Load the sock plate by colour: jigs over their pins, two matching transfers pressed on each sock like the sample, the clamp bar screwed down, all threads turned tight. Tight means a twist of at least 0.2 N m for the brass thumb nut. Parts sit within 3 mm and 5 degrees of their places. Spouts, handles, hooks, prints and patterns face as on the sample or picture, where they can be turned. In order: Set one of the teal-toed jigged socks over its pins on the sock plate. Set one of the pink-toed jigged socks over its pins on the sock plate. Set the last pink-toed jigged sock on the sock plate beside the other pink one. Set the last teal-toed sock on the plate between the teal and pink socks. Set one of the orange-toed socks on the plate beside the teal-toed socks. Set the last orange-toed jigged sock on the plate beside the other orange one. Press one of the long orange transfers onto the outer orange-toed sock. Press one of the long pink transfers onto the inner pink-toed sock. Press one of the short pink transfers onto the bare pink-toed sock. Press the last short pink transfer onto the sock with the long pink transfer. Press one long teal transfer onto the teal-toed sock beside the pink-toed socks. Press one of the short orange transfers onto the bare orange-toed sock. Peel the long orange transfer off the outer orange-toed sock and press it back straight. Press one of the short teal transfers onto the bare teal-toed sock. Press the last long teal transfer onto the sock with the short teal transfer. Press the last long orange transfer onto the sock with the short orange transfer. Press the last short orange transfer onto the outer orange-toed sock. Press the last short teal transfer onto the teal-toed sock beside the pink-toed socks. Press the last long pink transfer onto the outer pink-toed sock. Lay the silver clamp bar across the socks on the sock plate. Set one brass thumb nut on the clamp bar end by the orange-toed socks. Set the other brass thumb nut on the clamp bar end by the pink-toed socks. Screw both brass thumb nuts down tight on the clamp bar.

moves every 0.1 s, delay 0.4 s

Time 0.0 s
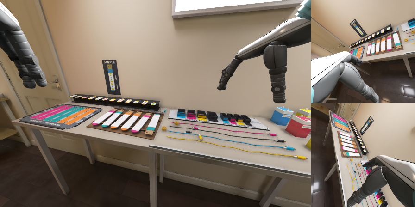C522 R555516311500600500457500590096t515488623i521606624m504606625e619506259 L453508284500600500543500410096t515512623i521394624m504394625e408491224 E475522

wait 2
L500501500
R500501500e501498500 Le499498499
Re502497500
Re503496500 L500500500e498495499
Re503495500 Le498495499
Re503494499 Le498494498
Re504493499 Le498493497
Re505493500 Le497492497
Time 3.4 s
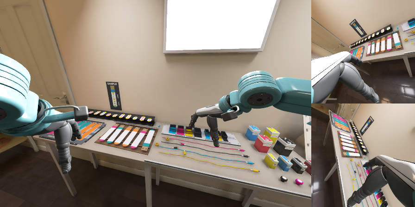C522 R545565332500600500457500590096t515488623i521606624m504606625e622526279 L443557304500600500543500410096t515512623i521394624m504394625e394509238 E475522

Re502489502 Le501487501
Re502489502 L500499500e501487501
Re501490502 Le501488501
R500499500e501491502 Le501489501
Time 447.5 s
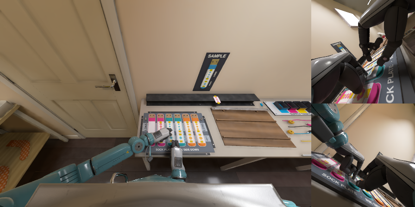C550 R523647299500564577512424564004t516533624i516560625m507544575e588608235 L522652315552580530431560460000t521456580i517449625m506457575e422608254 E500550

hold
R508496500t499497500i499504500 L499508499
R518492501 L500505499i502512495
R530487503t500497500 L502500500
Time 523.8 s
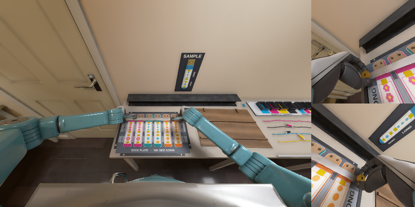C550 R544648343501600504531496595019t516531624i524563625m506565625e588602262 L448647343499600505522505403019t516470624i523436625m506437624e397574282 E500550

R501499500500533499500t500501500i501500500m500500499 L501500500500534499500t501500500i500501500m500501500
R501499499500526499500t500499500i500501500m500501500e479489516 L502500500500527499500t501501500i500499500m500499500
R501499499500521499500i500502500m500502500e488488516 L500500501500521500500t501502500i500498500
R501499500500512500500t500499499i499502500m500503500 L499499502500511500500t501502500i500497500m500498500
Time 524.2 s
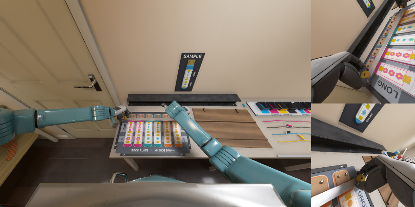C550 R544648343504600502587496549019t516530624i524563625m506565625e565604268 L448648343502600504449505414019t514470624i523436625m506436624e388562281 E500550

Rt501499500i500503500m500504500 L499499501t500502500i500497500m500498500
R499500500t501498500i500503500m500502500 Lt500502500m500497500
Rt501499500 Li500498500
Rt500499500i500502500 Lm500498500
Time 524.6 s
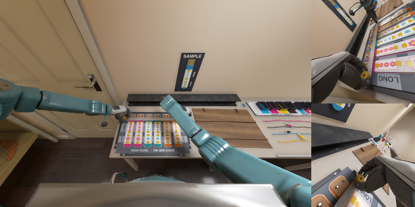C550 R544647343505600500599495515024t515527625i524565625m506566625e554599275 L448648343504600504422505438023t515473624i524434625m506435625e396546293 E500550

Lt500501500
R500500500500499500500t499499500 Li500499500m500498500
R499500500500495500500i500501500m500501500 L501500500500496500500
R499500500500490500500 L502500499500491500500
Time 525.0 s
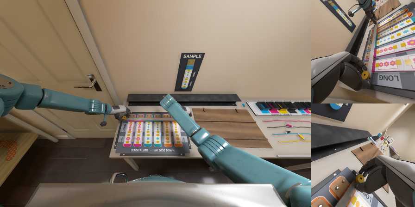C550 R544647343505600500599495514028t516525624i524568625m506569625e554599276 L448647343504600503422506438028t515475624i524432625m506432625e398545294 E500550

R500500500500484500500 L501501498499484500500
R500500500500479500500 L499500499500479501500e476535471
R500501500500477500500 L497499501500477501500
R500501500500473500500 L500499502501473500500
R501500500500461500500e543503485 L501500501501461500500e500534483
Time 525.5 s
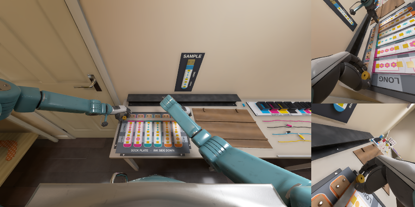C550 R543647343505600501598495521030t515525624i524570625m506570625e555600275 L448648343504600503426505433030t515475624i524430625m506430625e395548291 E500550

R501500500500450500500 L500500500501450500500
R501500499500445501500 L501498501501445500500
R500501500500445501500e560484490 L502500501500444500500
R500500500500445501500 L502500501500444501500
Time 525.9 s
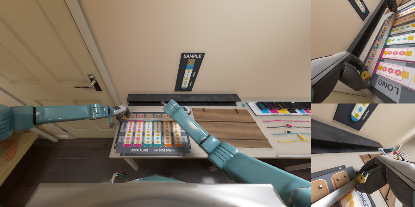C550 R544647343505600503585495552030t515524624i524570625m506570625e564603270 L448647343502600504452504413030t515475624i524430625m506430625e388561281 E500550

R501500501499445501500t500504500i500496500m500497500 L501500500500445501500t500497500i500503500m500503500e546523517
R501500500499446501500t500505500i500495500m500496500 L502500499500447501500t500496500i500504500m500504500
R501499501500449501500t500505500i500494500m500496500 L502501500500450501500t500496500i500504500
R502499501500455501500t500505500i500494500m500496500 L502501500499455501500t500501500i500504500m500504500e545510513
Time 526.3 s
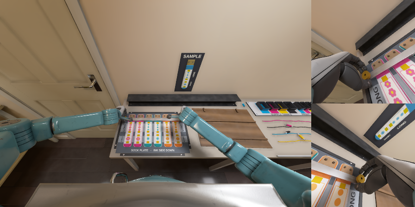C550 R543648343502600505526495596030t515524624i524570625m506570625e588600264 L448647343500600505526505403030t515475624i524430625m506430625e395575280 E500550

R502498503500463501500i500496500m500495500 L502500500499463501500i500504500m500504500
R502498503500482501500t500502500i500499500m500499500 Li500504500
R501498503500501501500t499507498i499497499m500498499 L501500500500501500500t501497500i500501500m500499500
R500499501500520501500t499513496i499495498m500497498e496515488 L501500500500520500500t501491498i499502499m500501499
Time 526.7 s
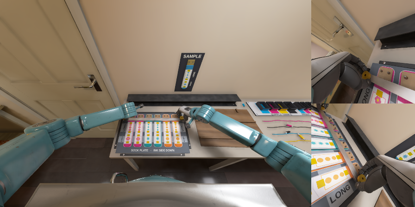C550 R543648342499600504450496587022t515529624i524565626m506567625e605587268 L447647343496600503586505449025t514474624i524434625m506433625e414584286 E500550

R500500501500533500500t499513496m500495498 L501500500500533500500t501487497i499504498m500503498
R499500502500542500500t499510497 L500500500500543500500t500492498i499504499m500503499
R500499502501550500500 L499500500500550499500m500503499e453483488
R501499502501555500500t501510497 L499500500500554499500t500492498i500504499m500504499
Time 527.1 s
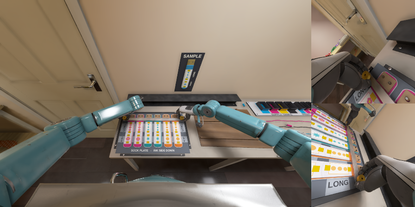C550 R543648342497600503427495569020t517529625i524563626m506565625e608580272 L448647343495600501597505477023t515474624i524437626m506436625e423585288 E500550

R501499502501557499500t502512497i499495499m499494498 L499500500500556500500t500490498i500505499
R501499502501557499500 L499500500500556500500i500505498e459473486
R501499501501556499500t501513497 L499500500500556499500t500488497i499506498m500505498
R501499501500553499500t501513496e446505518 L499500500499554499500m500506498
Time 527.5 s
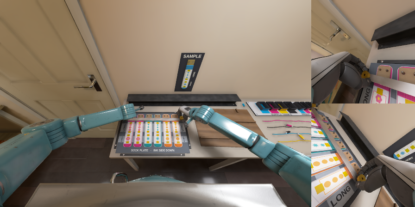C550 R543648343499600504486495599018t515530624i524562625m507565625e596596264 L448648343497600504561505421020t516471624i523437625m506436624e403579283 E500550

R501499500500550499500i499494498 L500500500499550499500t499489497
R501499500500544499500t500509498i499496499m500496499 L501500500500544499500t499493498i499504499m500504499
R501499499500533499500t500502500i500499500m500499500 L501500500500533499500t500498500i500501500m500501500
R501499499499524499500t500499500i500501500m500501500 L502500499500524499500t501501500i500499500m500499500
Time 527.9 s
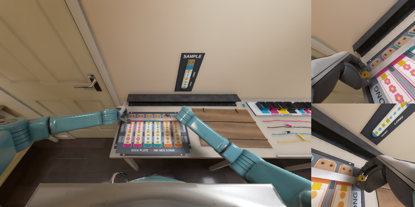C550 R543648343502600505555495584018t515530624i524562625m506564625e578604265 L448648343500600505495505400019t516471624i524437625m506436624e391571279 E500550

R501499499499519500500t500499500i500502500m500501500e485491513 L502500500500520499500t501501500i500498500m500498500
R500499500500514500500t500499500i500502500m500502500 L499499502500515500500t501502500i500497500m500498500
R500500501500504500500t500498500i500502500m500503500e503496506 L496499503501503501500t500502500i500496500m500498500
R500500500500494500500t500495500i499506500m500505500e512500501 L500500499500494500500t499501500m500498500
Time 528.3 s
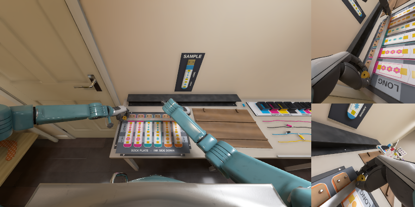C550 R544648343504600502593495535019t515530625i524562626m506565625e559602272 L448648342503600504437505423020t515471624i524437625m506436625e389557283 E500550

R500500499500487500500m500503500 L500501497499488500500t498500499e474533473
R500500500500484500500m500501500 L499500499499485500500
R500501500500484500500t500499500 L498500501500483500500i500498500m500499500
R500500500500484500500 L498500501500483500500m500498500
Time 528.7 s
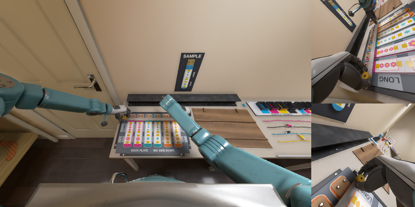C550 R543647343505600501598495518024t515527625i525565626m506568625e556599276 L448647343504600504424506435027t517475624i524434625m506433625e394548291 E500550

R500500499500484500500 L498500501500484500500
R500500500500477500500t500501500 L500500500500477501500t500500501
R500501500500462500500 L501500500500462501500
R501501500500450500500 L501500500501450500500e515533494
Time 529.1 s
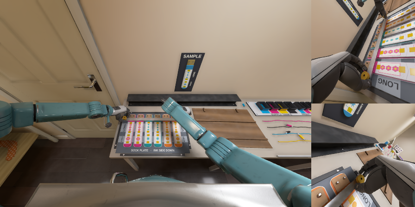C550 R543648343505600502592495539032t515523625i524570626m506570625e563601273 L448648343503600503440505420029t515476624i524432625m506432625e387561281 E500550

R501500499500445501500 L501499501502445500500
R501500500499444501500 L502499501501444501500
R501500500499444500500 L502501500500444501500e543526516
R500500500500445501500t500507500i500493500m500495500 L502501500500445501500t500494500i500503501m500504501
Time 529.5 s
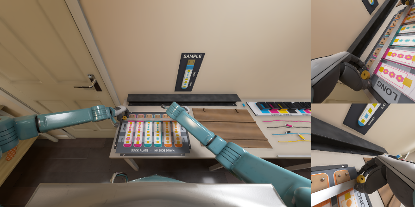C550 R544648343504600504573494568031t515524625i524570626m506570625e573602269 L448648343501600503470503405030t515476624i524431625m506431625e388569276 E500550

R500500500500447501500 L502500500500448501500
R501499501500451501500i500493500m500495500 L502500499499451500500t500499500i500504500m500505500
R502498502499457501500t500501499i500498499m500499499 L501500500499457500500t500498500i500504500e543506513
R502498503500466502500t500506498i500497499m500497499 L501501500499466501500t500494498i500502499m500502499
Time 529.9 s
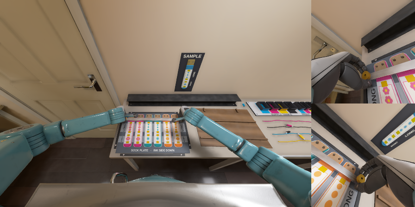C550 R544648343501600505502495600031t515524625i524570626m506570625e596596265 L448647343498600504548505412030t515476625i524431625m506431625e401582280 E500550

R501498503500484501500t500511497i499495498m500495498 L501500500500484501500t501489497i499504498m500504498
R501499502500503501500t499515496i499494498m500494498 L501500500500503501500t502485496i499506498m500505498
R499499502500520500500m500495498e497515488 L500500500500521500500
R500499502500532500500t499511497 L499499500500533500500t502488497
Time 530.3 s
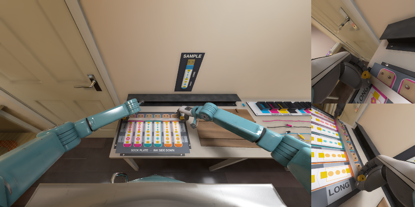C550 R543648342498600503431496573021t516529625i524564626m506566625e608580273 L448647343496600501596504471023t515473625i524435626m506436625e423588286 E500550

R500499502500542500500t500509498i500497500m500496499 L499499501501542500500i499507498e458490490
R500499502501550500500t501510497i499496499 L499500501500550500500
R501499502501555499500 L500500501500555499500t501488497
R501499502501557499500m500495498 L500500501500556499500e452475485
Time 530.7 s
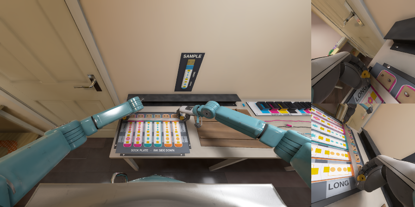C550 R543648342497600503439495579018t515530624i524562625m506565625e607584269 L448647343495600501592505462019t515470624i524435625m507437625e418587285 E500550

R501499502501557499500t501511497m500494498 L500500500500556499500
R501499502501556499500t501509498m500495498 L500500500500557500500
R501499501500553499500i500497499e445506517 L501500500500555500500e474469497
R501499500500550499500 L501500499499551499500
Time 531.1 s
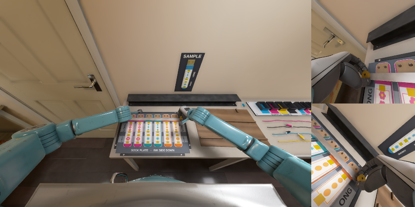C550 R543648343499600504496496600018t515530624i524562625m506565625e597595265 L448648343497600504553505415019t515470624i524436625m507437624e403583280 E500550

R501499500500544499500t500506498i500498499m500497499e457493520 L501500499499544498500t501492498i500504499m500503499
R501499499500531499500t500502500i499500500m500499500 L501499500500531498500t501498500i500501500m500501500
R501499499500520499500t500499500i499501500m500501500 L502499499501520499500t501501500i500499500m500499500
R501499499500516500500t500499500i499501500m500502500 L504500497500517499500t500501500i500498500
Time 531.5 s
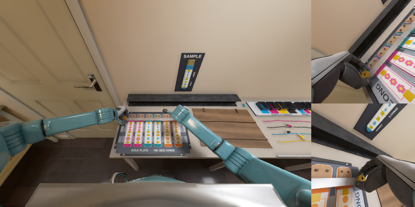C550 R544648343503600503575496565018t515530625i524562625m507565625e568603270 L448648343500600504467504406019t515470624i524436625m507437625e388567278 E500550

R500499500500515500500t500499500i500502500m500503500 L503501501501515500500t500502500i500498500m500498500
R500500501500512500500t500498500i500502500m500503500 L497499504501511501500t501502500i500497500m500499500e534460533
R500500500500507500500t500495500i500505500m500503500 L496499502500506501500t500502500m500497500e522476518
L499500498498503500500t500501499e508493506
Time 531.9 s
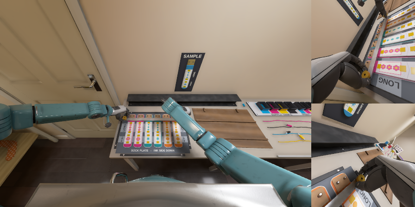C550 R544648343505600502596495528021t515528625i524564625m507566625e558600275 L448648342504600504431505428022t514472625i524435625m506435625e391554287 E500550

Rt500498500 Le502498501
Li500499500m500499500
Lm500499500
Lm500499500
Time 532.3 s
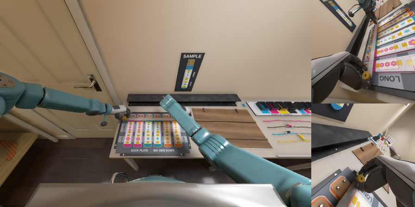C550 R544648343505600501599495514026t515526625i524566625m507569625e554598276 L448647343504600504421506438027t515475625i524432625m507434625e399543295 E500550

R500501500500497500500 L501501499500497500500i500499500m500499500
R499501500500493500500 L501501500500493500500
R500500500500489499500 L501501499500489500500
R500500500500486500500 L500500499500486500500
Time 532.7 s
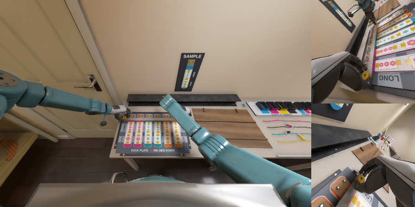C550 R544648343505600501599495514031t515524625i524570625m507570625e554598277 L448648343504600503421505439030t515476624i524431625m507431625e400543295 E500550

R500500499500484500500 L497499500500484501500
R500500499500484500500 L498499501500484500500e489525480
R500500500500484500500 L500499502501484500500
R500500500500482500500 L501500501501482500500
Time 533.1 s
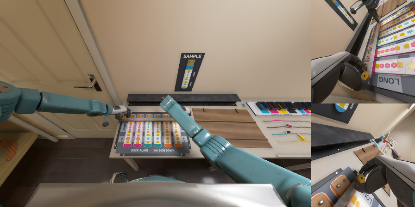C550 R543648343505600501597495523031t515524625i524570625m507570625e556599275 L449648343504600503427505432030t515476624i524430625m507431625e393550290 E500550

R500500500500470500500e534503489 L501500500500470500500
R501501500500455500500 L501500500500455500500e510531492
R502501500500447500500 L501499501501446500500
R501501499499444501500 L502499501501444501500
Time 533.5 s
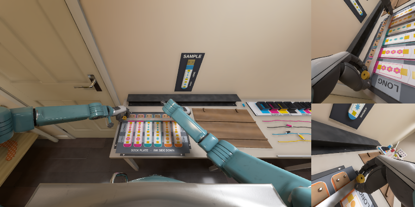C550 R543648343505600503588494547031t515524625i524570625m507570625e565602271 L448648343502600504447504415030t515476624i524430625m507431625e387564279 E500550

R500499500499444501500e557476494 L502500500500445501500e540527514
R500499500500444501500t500505500i500498500m500497500 L502501500500445501500t500499500i500501500m500502500
R501500500500446501500t500507500i500495500m500495500 L502500500500446501500t500496500i500504500m500504500
R501500500499448501500t500507500m500495500 L502500500500448501500m500504500e549515515
